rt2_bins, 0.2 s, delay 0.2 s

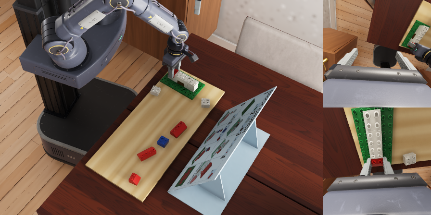R 454 -21 52, -1 0 -100, -26 -97 0, 31. L 478 204 246, 0 0 -100, 0 -100 0, 110. Base. Camera 797 -1137 1391, -20 56 -81, 93 36 3

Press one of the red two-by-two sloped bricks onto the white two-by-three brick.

0 128 127 128 128 128 128 148 128 128 128 128 128 128 0 128 128 128
